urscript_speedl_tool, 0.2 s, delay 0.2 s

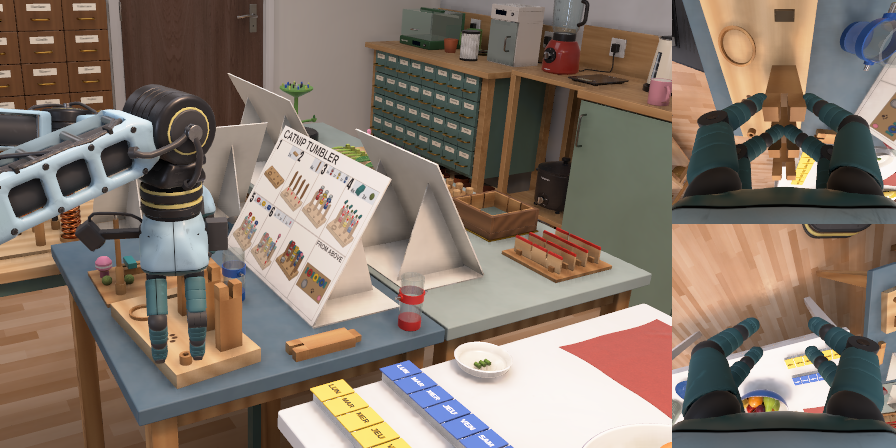R -151 391 686, 0 100 0, -22 0 98, 50, tips 19 -33 131, 19 33 131, -19 33 131, -19 -33 131. L -226 529 1171, 7 99 -8, 81 0 59, 33, tips 19 25 131, 19 -24 131, -19 -7 126, -19 7 126. Base. Camera 661, 1 36 93, 100 -4 0

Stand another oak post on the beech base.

speedl(in_tool([-0.002, 0.000, 0.001, 0.00, 0.00, 0.00]), a=5) # right
rq_move(141) # right
set_thumb([0.000, 0.000, 0.000]) # right
set_index([0.000, 0.000, 0.000]) # right
set_middle([0.000, 0.000, 0.000]) # right
set_ring([0.000, 0.000, 0.000]) # right
speedl(in_tool([0.000, 0.000, 0.000, 0.00, 0.00, 0.00]), a=5) # left
rq_move(143) # left
set_thumb([0.000, 0.039, 0.001]) # left
set_index([0.000, -0.040, 0.001]) # left
set_middle([0.000, -0.083, 0.020]) # left
set_ring([0.000, 0.078, 0.020]) # left
set_base([0.000, 0.000, 0.00])
